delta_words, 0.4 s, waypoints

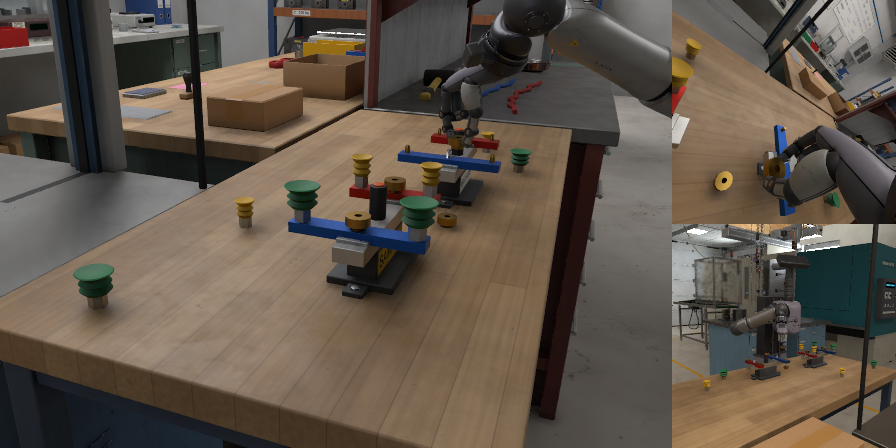R 174 197 839, 0 100 0, -48 0 88, 12, tips 12 22 104, 13 56 105, 5 38 53, -9 36 47. Base. Camera 1204, 1 37 93, 100 -2 0

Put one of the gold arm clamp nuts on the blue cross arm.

R right 3 up 6 away 50 tipaway 1 ccw 21 close 12t502514496i502486496m500500500r500500500 B500500500
